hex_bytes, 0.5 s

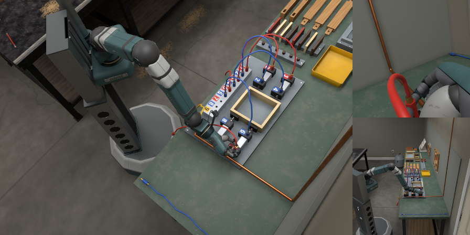R 73 1207 483, 83 56 -2, 4 -9 -99, 1, tips 20 35 105, 18 56 108, 6 45 63. Base. Camera 2100, -14 87 48, 99 16 0

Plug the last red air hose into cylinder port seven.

8878297BC8028207F1F567EF6E08837A79418E8800800800800800800
